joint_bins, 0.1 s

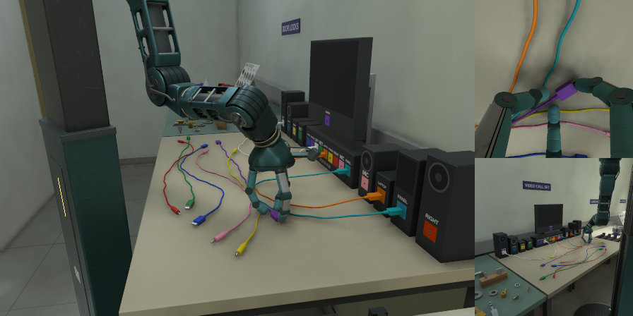R joints 83 6 86 37 -91 85, 183 -340 867, -3 -9 -99, -98 -20 5, 36, tips 0 -16 152, 37 21 152, -18 10 153. Torso joints 824. Base. Camera -306 -850 1210, 58 75 -30, 79 -62 -3

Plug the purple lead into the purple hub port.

129 129 127 130 127 127 71 128 128 128 128 128 128 131 126 127 128 128 128 128
